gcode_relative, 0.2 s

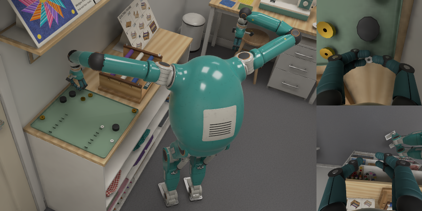R 350 -339 219, 0 0 -100, -87 50 0, 28, tips 0 -23 145, 12 22 147, -12 22 147. L 368 646 17, -1 0 -100, 74 67 -1, 7, tips 0 15 129, 12 -6 130, -12 -14 130. Base. Camera -1195 706 1403, 67 -25 -70, -27 -96 8

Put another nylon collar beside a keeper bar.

T1 G91 G1 X0.0 Y0.0 Z0.0 A0.0 B0.0 C0.0 S28.0
T2 G91 G1 X6.0 Y-9.0 Z13.7 A0.0 B0.0 C0.0 S0.0
